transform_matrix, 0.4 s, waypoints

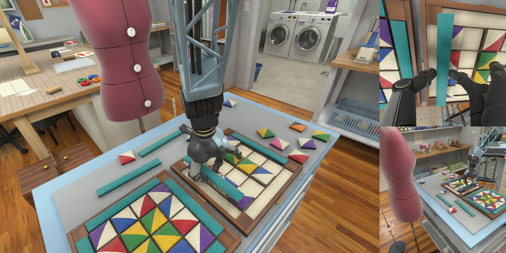R 558 -173 83, -7 -10 -99, -56 -82 13, 26, tips 0 -26 176, 30 111 168, 0 24 178, -30 110 167. Base. Camera 499 240 563, 22 -78 -58, -97 -24 -5
matrix: 0.825 -0.560 -0.073 0.558 -0.565 -0.819 -0.103 -0.173 -0.002 0.126 -0.992 0.083; gripper: 0.026; thumb: 0.000 -0.026 0.176; index: 0.030 0.111 0.168; middle: 0.000 0.024 0.178; ring: -0.030 0.110 0.167
base: 0.000 0.000 0.000

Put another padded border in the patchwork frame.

matrix: 0.824 -0.562 -0.077 0.563 -0.567 -0.817 -0.106 -0.146 -0.003 0.130 -0.991 0.073; gripper: 0.012; thumb: 0.000 -0.023 0.175; index: 0.030 0.111 0.167; middle: 0.000 0.020 0.177
